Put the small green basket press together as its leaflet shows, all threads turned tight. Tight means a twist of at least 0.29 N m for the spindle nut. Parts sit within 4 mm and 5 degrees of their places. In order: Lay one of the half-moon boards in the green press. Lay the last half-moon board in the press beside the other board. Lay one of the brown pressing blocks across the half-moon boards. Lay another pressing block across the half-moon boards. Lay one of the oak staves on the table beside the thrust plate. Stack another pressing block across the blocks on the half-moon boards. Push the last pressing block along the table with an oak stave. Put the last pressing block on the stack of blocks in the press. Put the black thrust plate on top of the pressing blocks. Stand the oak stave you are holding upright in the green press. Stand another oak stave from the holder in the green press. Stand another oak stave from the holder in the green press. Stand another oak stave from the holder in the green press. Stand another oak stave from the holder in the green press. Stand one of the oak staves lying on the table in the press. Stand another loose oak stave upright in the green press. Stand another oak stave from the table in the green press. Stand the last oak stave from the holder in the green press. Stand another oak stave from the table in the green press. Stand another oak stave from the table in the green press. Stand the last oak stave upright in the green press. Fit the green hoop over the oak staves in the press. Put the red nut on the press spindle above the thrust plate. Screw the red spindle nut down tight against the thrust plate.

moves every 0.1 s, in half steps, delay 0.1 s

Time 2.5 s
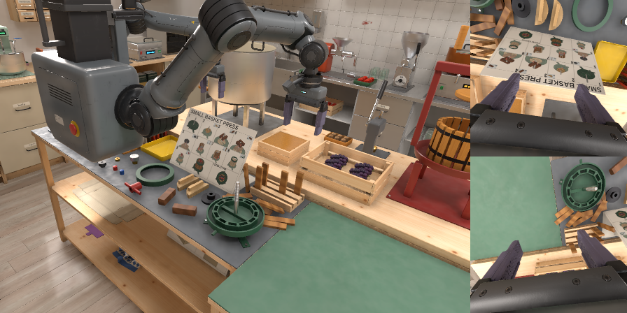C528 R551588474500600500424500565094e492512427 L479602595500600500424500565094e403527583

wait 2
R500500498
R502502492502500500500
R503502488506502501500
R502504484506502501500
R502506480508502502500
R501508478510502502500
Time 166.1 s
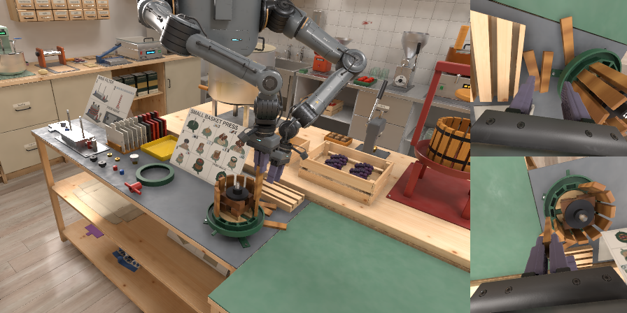C528 R524632480500600501424500565011e459531496 L544667522482597482446475420046e612558566

R500590502 L532532448530448478500
R500552502 L519520469518470485500
L502506490505490495500
R500502502
hold
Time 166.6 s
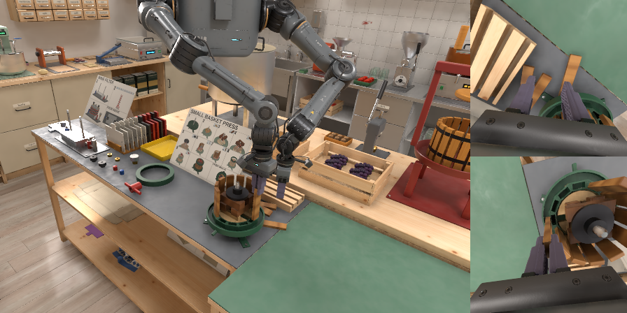C528 R524651480500600500424500565011e464543501 L551673512500600499477499403046e600564552

R500500500
hold
R497502503
R489504512500502500500
R487508513
R492514510
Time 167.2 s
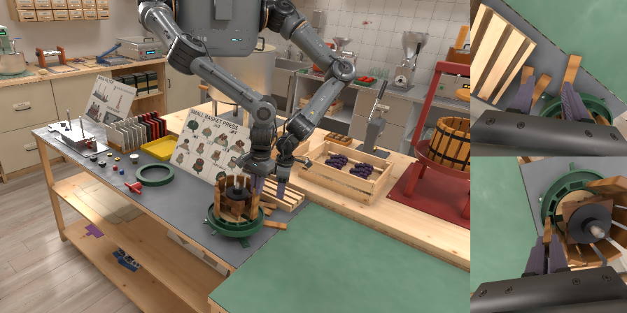C528 R522651482500600500424500565011e462544500 L550673512500600499477499403046e600564552

R497518505 L502500500
R498522502
R498526500
R500528500
R502522500500500500513
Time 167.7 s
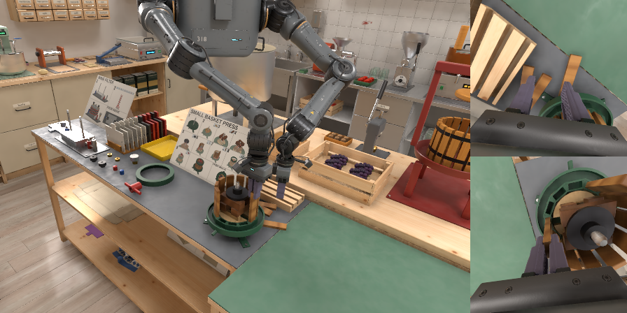C528 R521658483500600501424500565011e463548502 L550673512500600499477499403046e600564552

R500512500
R500502500
hold
hold
hold
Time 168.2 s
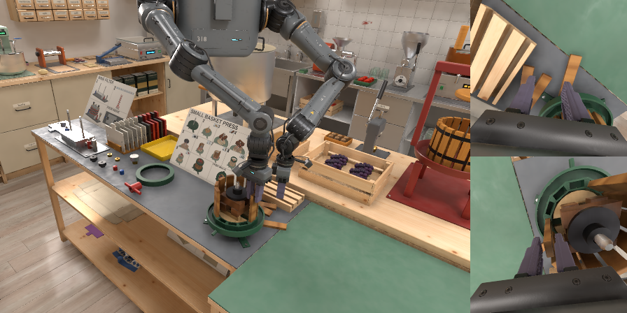C528 R522660483500600500424500565024e463549503 L550673512500600499477499403046e600564552

hold
hold
hold
hold
R500478500
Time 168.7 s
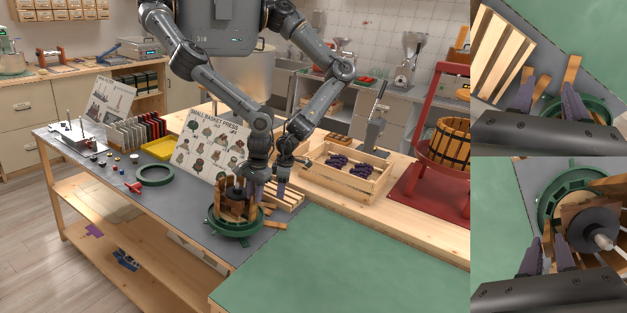C528 R522660483500600500424500565024e463549503 L550673512500600499477499403046e600564552

R498456500500498500500
R492442498498492500500
R481438504500484500500 L497504495502500498503
R455448508500470500500 L485526468
R426464512500456502500 L471548438504500501500
